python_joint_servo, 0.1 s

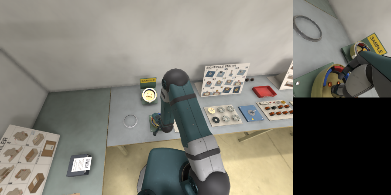R joints -30 62 131 -56 -15, 410 208 874, 18 -8 -98, 74 67 8, 9, tips 15 30 125, 16 63 126, 6 44 70. Torso joints 817. Base. Head 14 55. Camera 10 191 1758, 56 14 -82, 24 -97 0
arm.servo_j([-0.522, 1.086, 2.280, -0.973, -0.263])
arm.gripper.move(0.009)
arm.move_thumb(0.015, 0.030, 0.125)
arm.move_index(0.016, 0.063, 0.126)
arm.move_middle(0.006, 0.044, 0.070)
torso.move(0.817)
base.move(0.000, 0.000, 0.000)
head.move(0.244, 0.959)

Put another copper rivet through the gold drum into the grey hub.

arm.servo_j([-0.470, 0.991, 2.320, -0.917, -0.263])
arm.move_thumb(0.016, 0.029, 0.125)
arm.move_index(0.015, 0.064, 0.126)
arm.move_middle(0.006, 0.043, 0.073)
